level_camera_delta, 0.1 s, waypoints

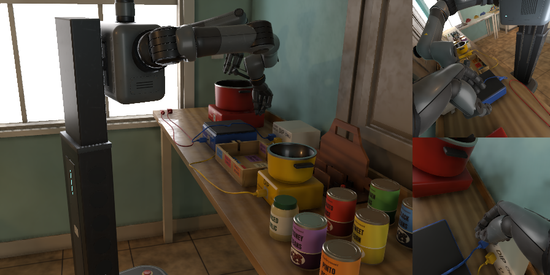R 224 436 1717, -12 98 -13, 68 18 71, 0, tips 17 43 123, 24 54 125, 6 51 124, -13 40 66. L 94 278 1837, -33 95 -1, -15 -4 99, 36, tips 17 -18 124, 26 -71 125, 6 -70 124, -13 -40 66. Base. Camera 574, 0 31 95, 100 -1 0

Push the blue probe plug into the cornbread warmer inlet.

R499500500500499500500t502519492i499491496m500492495r500500496 L461500498500545500488t500493499i500503500m500501499r500500500 B500500500
